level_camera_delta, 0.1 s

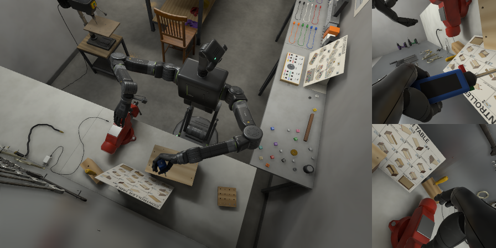R -373 1048 507, -16 98 7, -41 0 -91, 96, tips 15 -12 123, 21 105 124, 4 106 125, -13 107 121, -28 104 102. L -152 1000 179, -60 44 -67, 72 -7 -70, 8, tips 14 -32 123, 20 -63 124, 5 -48 123, -12 -56 122, -28 -56 109. Base. Camera 1380, -1 91 41, 100 1 0

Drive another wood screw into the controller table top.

R500500500500500500499t500500500i500500500m500500500r500500500l500501500 L449499527504511500492t500487497i500509498m500501500r500502499l500500500 B500500500
